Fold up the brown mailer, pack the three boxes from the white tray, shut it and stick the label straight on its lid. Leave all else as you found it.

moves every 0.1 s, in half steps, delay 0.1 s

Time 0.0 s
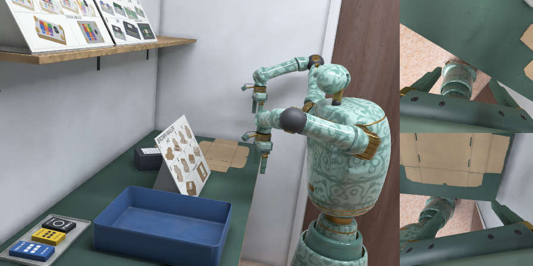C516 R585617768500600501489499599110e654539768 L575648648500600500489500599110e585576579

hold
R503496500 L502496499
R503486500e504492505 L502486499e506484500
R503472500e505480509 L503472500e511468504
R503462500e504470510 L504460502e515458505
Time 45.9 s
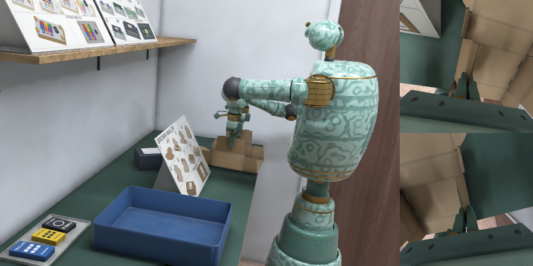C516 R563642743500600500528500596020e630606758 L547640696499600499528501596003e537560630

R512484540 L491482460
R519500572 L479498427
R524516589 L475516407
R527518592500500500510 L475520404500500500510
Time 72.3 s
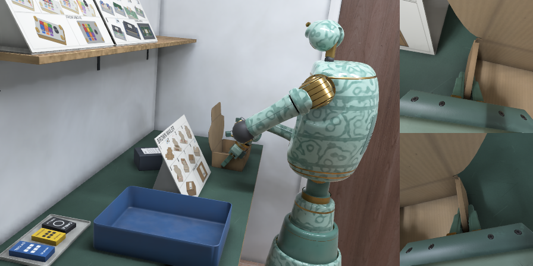C516 R555664748445582515525500597010e654630720 L538664693446583514526501597010e549600619

hold
hold
hold
R500506503
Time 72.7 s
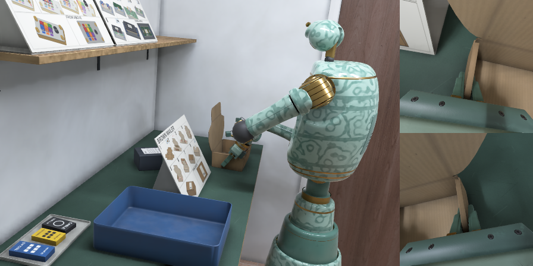C516 R555664748445582515525500597010e654630720 L538664693446583514526501597010e549600619

R499516501
R497520500
R499522499
R499522499
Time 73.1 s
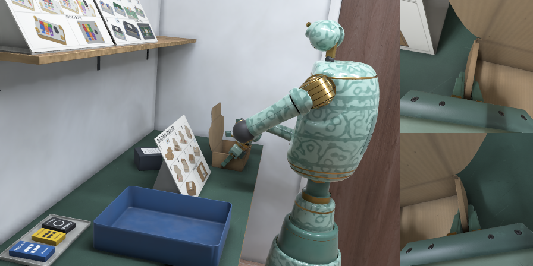C516 R555665748444582515526499597010e654630721 L538664694446583513526501597010e550600619

R499520499499498499503
R499518501501498499500
R498516507506500500500
hold
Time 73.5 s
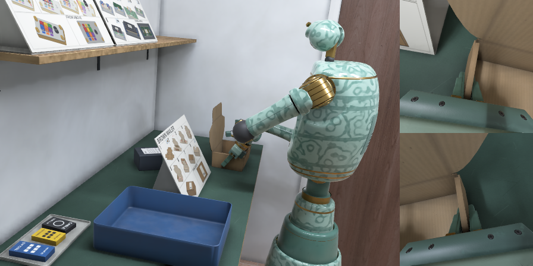C516 R555666748446583516525498597013e653630721 L538664694446583513525501597010e550600619

hold
hold
R497512503500500503496
R497502500497500506500
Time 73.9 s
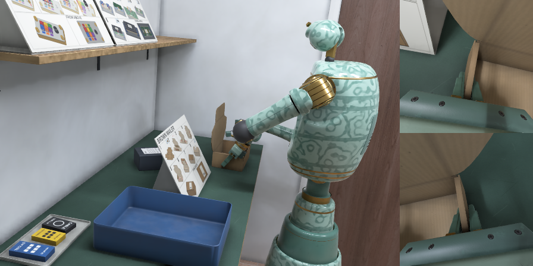C516 R555666748447583517525497597013e653630720 L538664694446583514525501597010e550600619

R496494498495500507500
R496492498
R496496498
R499504499500498503500
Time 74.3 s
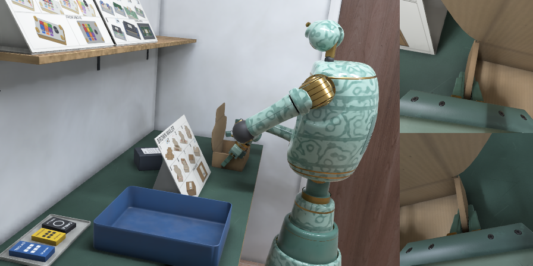C516 R555666748445582515526499597010e653630720 L538664693446583513525501597010e549601619

R499512499
R499514499
R499516499
R499516499
R500516500500500500503
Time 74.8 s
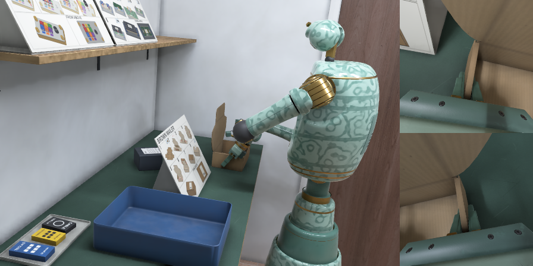C516 R555666748445582515525499597010e653630721 L538664693446583513525501597010e550600619

R500516503503500500500
R500514506506500500500
R500514506
hold
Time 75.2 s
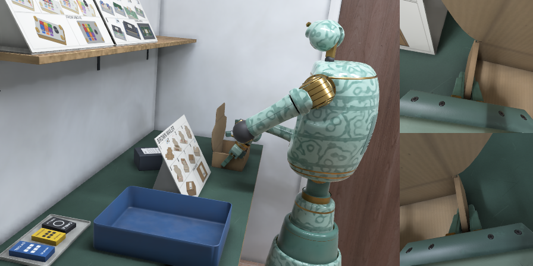C516 R555666748446583517525497597013e653630720 L538664693446583513525501597010e550600619

hold
R499508499498500504509 L499506499501500504512
R503494494496498504518 L504496499503500503521
R529456490496498504500 L529458493503500503500
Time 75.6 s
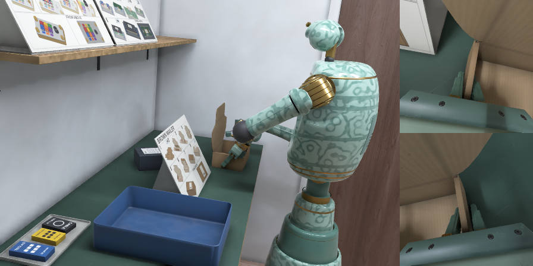C516 R555666748446583516525498597031e653630720 L538664693446583514525501597029e550601619

R559416484498500504509 L557414486503500503509e495498491
R572398481 L570394482e497496500
R566404483 L562404484e505500509
R540442491 L537440493
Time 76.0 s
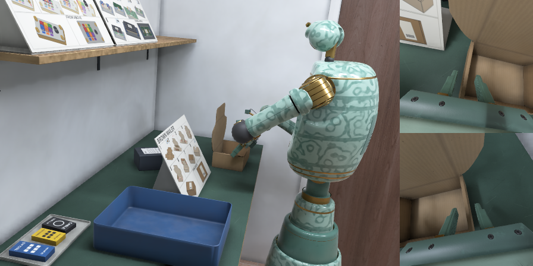C516 R567648745444582514525500597040e660630718 L551646690445582515526499597040e549600617

R513480496 L514478498
R503496500 L504494499
hold
R501498499
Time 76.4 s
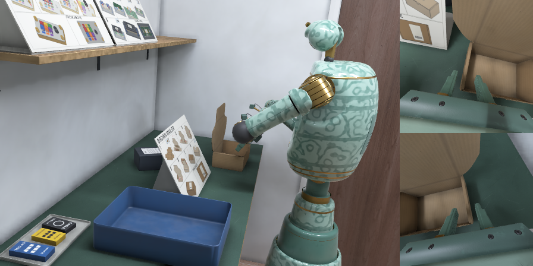C516 R570643744444582514525500597040e662630716 L554641689445582515526500597040e550601618

hold
E502500
L500500500 E516495
E543487
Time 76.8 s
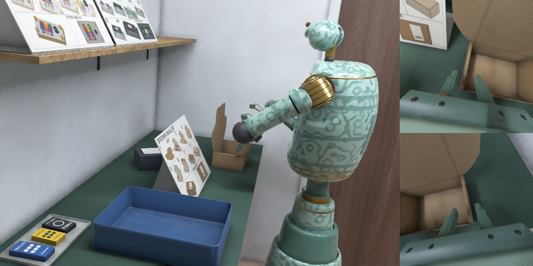C516 R570643744445582514525500597040e662630716 L554641689445582515525500597040e550601618

E577476
E608467
E629460
E639457
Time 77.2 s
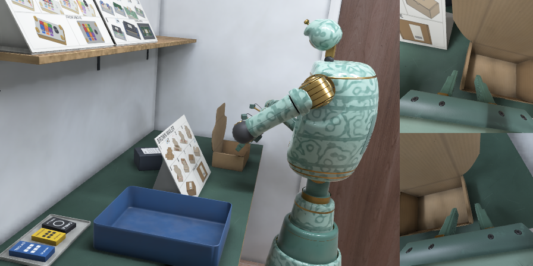C516 R570643744445582514525500597040e662630716 L554641689445582515525500597040e550601618

E636458
E620463
E592472
E556483
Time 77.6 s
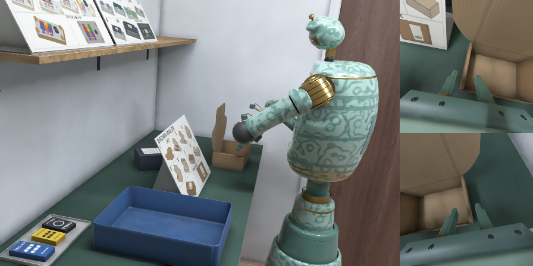C516 R570643744445582514525500597040e662630716 L554641689445582515525500597040e550601618

hold
hold
hold
hold
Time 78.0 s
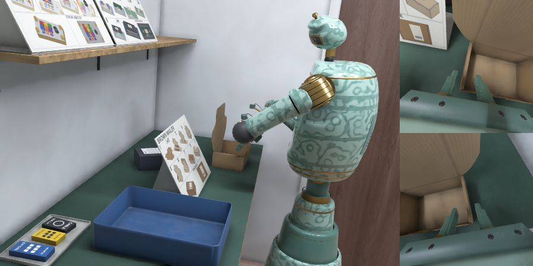C516 R570643744445582514525500597040e662630716 L554641689445582515525500597040e550601618

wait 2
R504474501498500489500e455502491 L483464463499484489505e483488475
R508450503494500479500e417500491 L468432432501470479500e455458457
R502462501497500484500e449496525 L473450449501480485500e462456470
R499486502e502490564 L489482482
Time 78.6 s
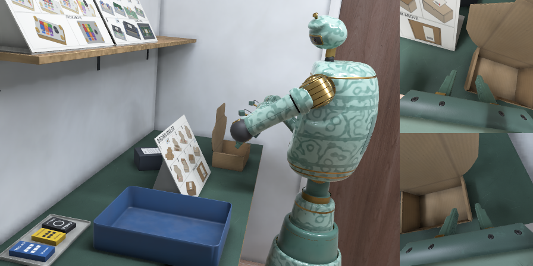C516 R571637744451586512525501597040e653630715 L551633682450586510515498599045e545597614

Re525486582 L502496501498498499500
Re528478586
R499500496e527472587
Re523464588 L499500497
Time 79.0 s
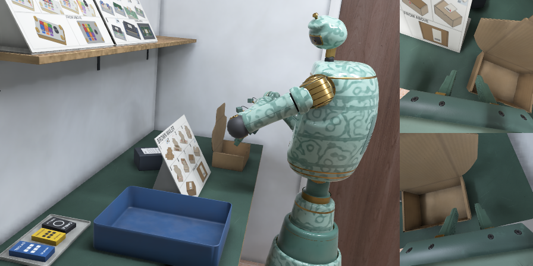C516 R571636745453588513526500597040e656627731 L550631680452587508512498599045e543594613

R501498498498498499500e518460584
Re513454580
R502486501496500494500e491456569 L482490477501496498503e480476477
R505460504494500481500e457458557 L449474438500490494500e462454432
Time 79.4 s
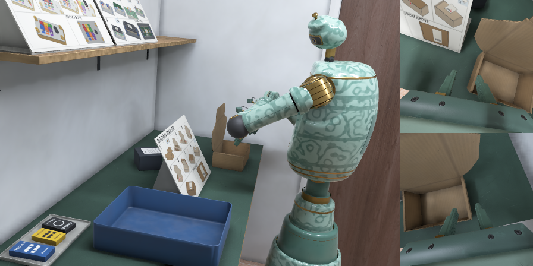C516 R571636745454588513525500597040e660619749 L549631680452587508512498599045e543594613

R506442508493498472500e433450560 L425464409499488489503
R504436512491498470500 L419460401499486489500
R507436517492500468500 L423458402499486489503
R508436520491500465500 L423456404499486489500
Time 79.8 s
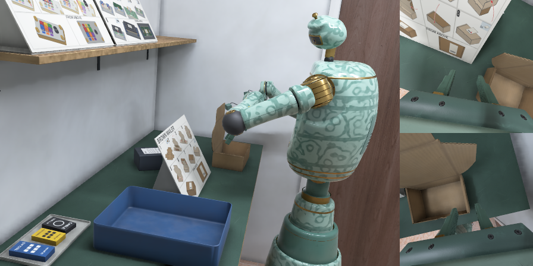C516 R572625746470595508526500597040e649607763 L535624663456590504503497600050e536585593

R508434520491500465500e452380566 L421458402499486489503e511466398
R508432520490500467500e461378552 L421458402499486489500e519468407
R508446515492500474500e472408533 L421458402499486491500e519466418
R504474508e487456513 L423458404499486491500
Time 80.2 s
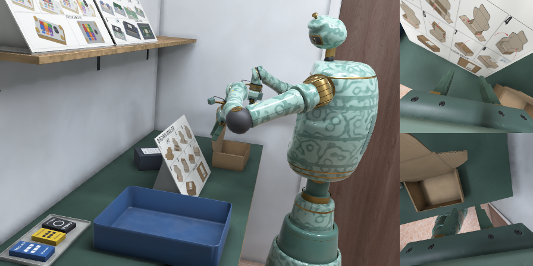C516 R574611751495600502527500596040e638582778 L518614642464593500493497600056e538577571

L425458405499484491505
L425458405499486491500
L423458404501486492503
L423458404501486492500
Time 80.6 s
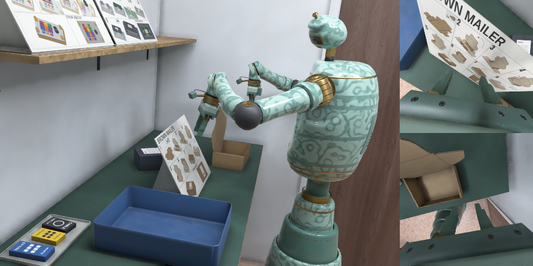C516 R574608752500600500527500596040e637576779 L501605620471596497482498598061e543569557

L423458404499486491503
L425458405499486491500
L444466428498490493500e494490506
L475484466499494497500
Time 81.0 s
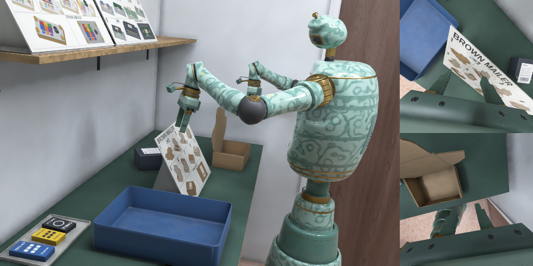C516 R574608752500600500526500596040e637576779 L484596599479598495472499596067e544563553

hold
hold
hold
hold
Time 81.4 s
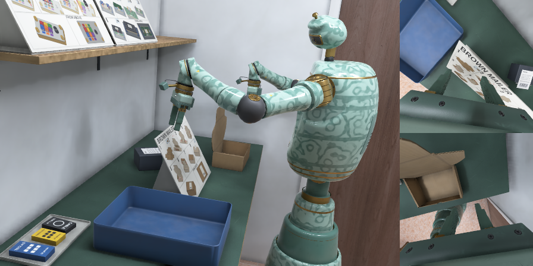C516 R574608752500600500526500596040e637576779 L481594595480598494469499595067e544563553

hold
R503498499
hold
hold
L500500500
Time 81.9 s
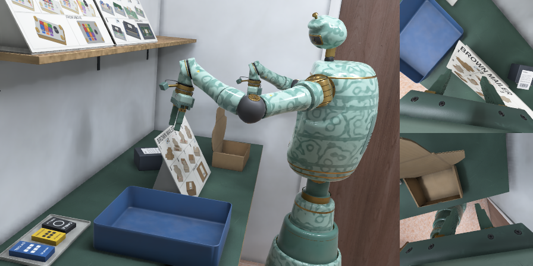C516 R574608752500600500526500596040e637576779 L481594595480598494469500595067e544563553

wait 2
B499502499
B498505498
R501498496 B497508497
B496512496
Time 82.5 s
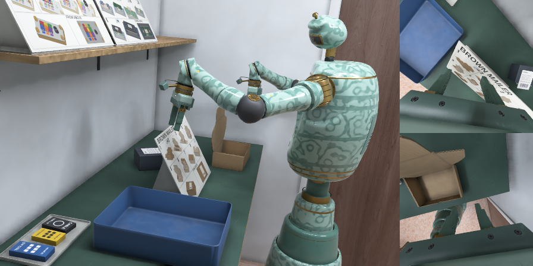C516 R575608751500600500527500596040e637576778 L481594595480598494469500595067e543563553

B495516495
B494519494
B492522492
B491525491
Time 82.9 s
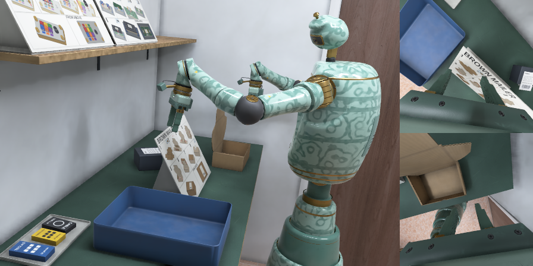C516 R575608745500600500528500596040e639576771 L479594590480598494471500596067e541563547

B490528490
B489531489
B488534488
B488537487
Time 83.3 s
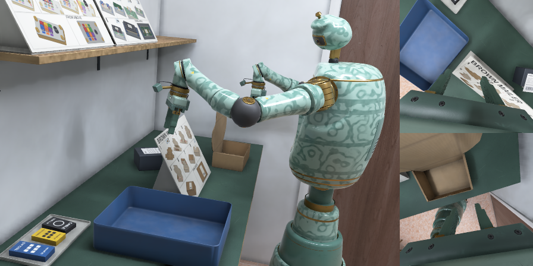C516 R577608734500600500531500595040e641576758 L476594582480598495474500597067e537563537

B487539486
B486541486
B485543485
B485544484
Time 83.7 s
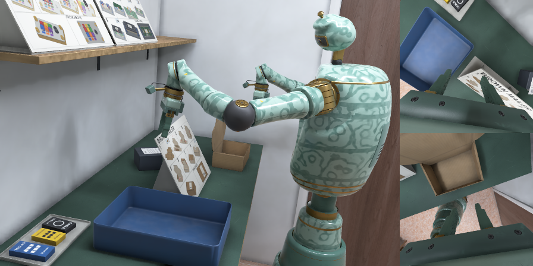C516 R579608719500600500535500594040e644576740 L472594571480598496478500598067e531563524

B485546484
B484547484
B484548483
B484548483
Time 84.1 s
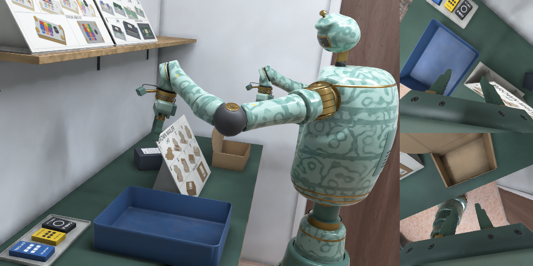C516 R580608701500600500540500592040e646576719 L466594558480598497483500599067e522563508

B483549483
B483549483
B483549483
B484549483
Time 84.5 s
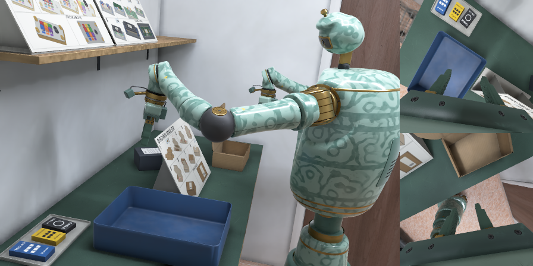C516 R581608681500600500545500590040e648576696 L459594545479598498488500599067e513563492

B484548483
B484547484
B485545484
B485544485
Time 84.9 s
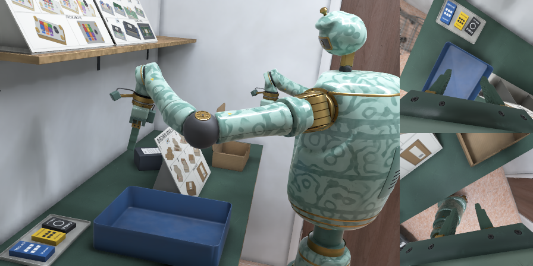C516 R580608662500600500549500587040e647576673 L451594532479598499493500600067e502563477

B485543485
B486540486
B487538487
B488536487
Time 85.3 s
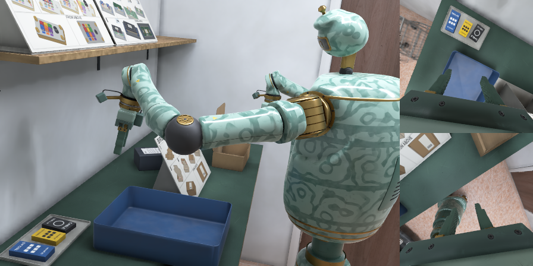C516 R579608644500600500553500585040e647576653 L444594521479598500498499600067e492563463

B489534488
B489531489
B490528490
B491525492
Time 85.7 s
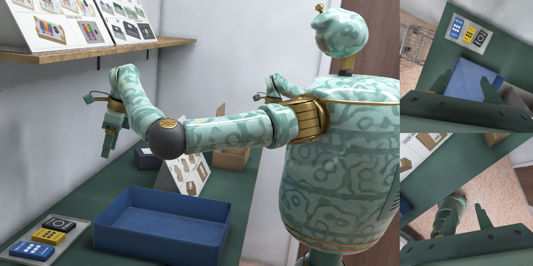C516 R577608631500600500556500583040e645576637 L438594513479598501502500600067e484563453

B492522493
B494519493
B495515494
B496512496
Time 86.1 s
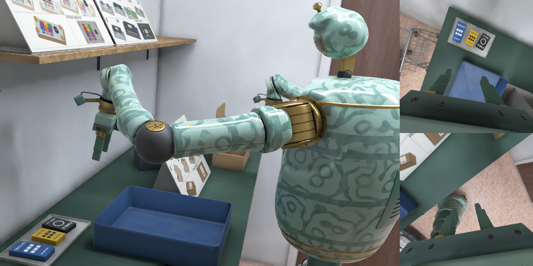C516 R575608622500600500558500581040e644576627 L434594507479598501504499600067e478563447

B497508497
B498504498
hold
hold
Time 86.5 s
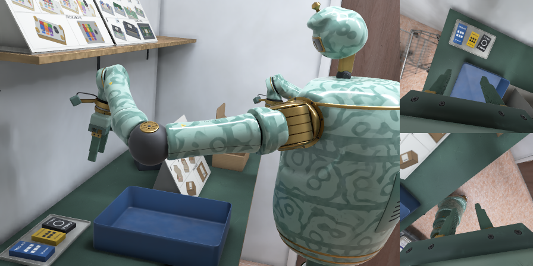C516 R575608619500600500559500581040e643576622 L432594505479598502505499600067e476563444

hold
hold
hold
R500504500e504492504 L500504500
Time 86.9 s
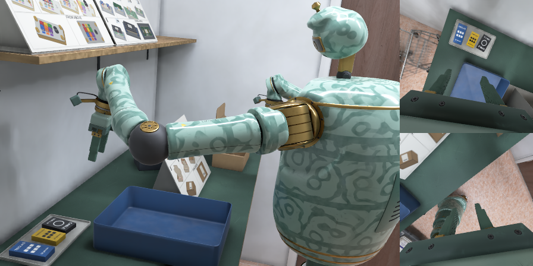C516 R575608619500600500559500581040e643576622 L432594505479598501505500600067e476563444

R500516500e508484510 L500514500e498506496
R500528500e511488514 L500528500e496514494
R500538500e509502514 L500538500e496526496
R500546500e506514512 L500546502e496534496
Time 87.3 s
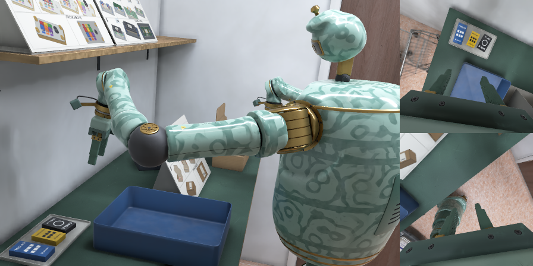C516 R575612619500600500559500581040e645574624 L432598505479598501505500600067e476565444

R502552500e504522510 L500552500e496538496
R502548498498500500500e502526510 L500550500e496538496
R500542498e500528510 L502542500e494538498
R500542500e500532510 L500542500e494540498
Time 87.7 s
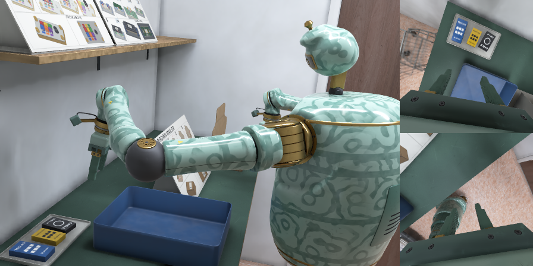C516 R575623619500600500559500581040e646579626 L432609506479598501505500600067e475573443

R502544500e500534508 L500544498e494540498
R502542500e498532508 L500542498e494538498
R500540500e498532508 L500538500e494536498
R500540500e498532508 L502538500e494538500
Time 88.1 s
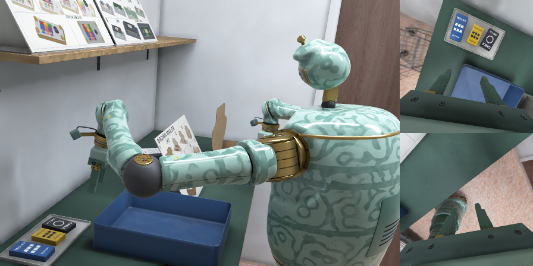C516 R575632619500600500559500581040e646586628 L432619506479598501505500600067e474582442

R502536500e498530508 L502536500e494536500
R502536498e498530510 L500536498e494536498
R502540498e496534510 L500540498e494538498
R500540500e496536510 L502540500e494540498
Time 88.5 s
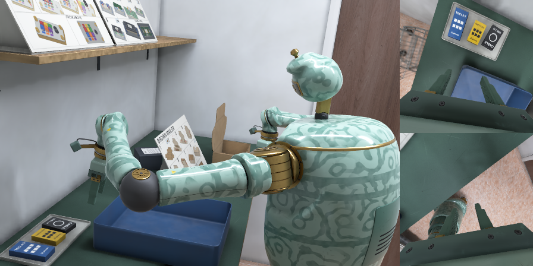C516 R575641619500600500559500581040e646593630 L432627506479598501505500600067e472590441

R500538500e496534510 L502538500e494540498
R502534498e498530510 L500532498e494538498
R502524498e498524510 L502522498e494532500
R502510500 L502510498
